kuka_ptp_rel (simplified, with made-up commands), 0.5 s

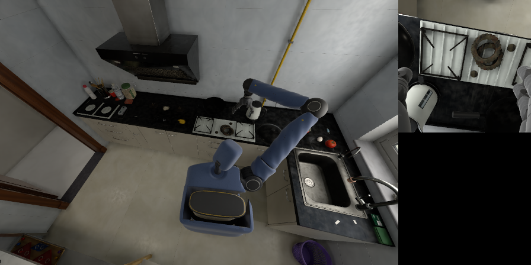R joints 145 32 -129 104 -75 42 61, 715 -232 1175, 0 0 -100, 0 100 0, 152, tips 0 -92 177, 15 90 178, -15 90 178. Torso joints 574. Base. Camera -248 42 2133, 58 10 -81, 11 -99 -4

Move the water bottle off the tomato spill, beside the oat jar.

PTP_REL {A1 0.03, A2 0.04, A3 -0.13, A4 0.10, A5 0.15, A6 -0.05, A7 0.06}
SET_torso({t1 44.8})
